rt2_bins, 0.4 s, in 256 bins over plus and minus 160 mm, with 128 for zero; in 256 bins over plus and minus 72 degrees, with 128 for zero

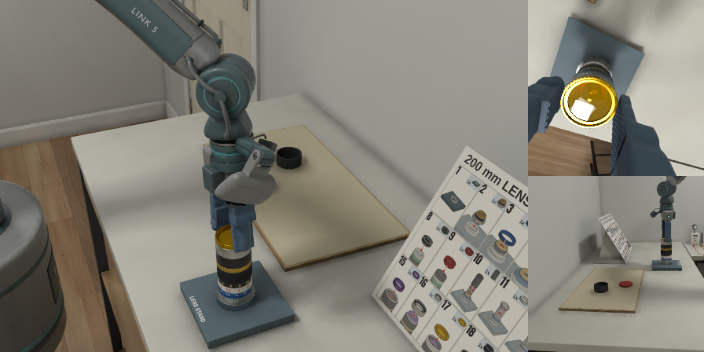R 442 -316 157, 1 -12 -99, 14 -98 12, 54. Base. Camera 172 -1038 757, 33 78 -53, 92 -40 0

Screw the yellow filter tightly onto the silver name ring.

0 129 128 130 128 128 128 72 128 128 128
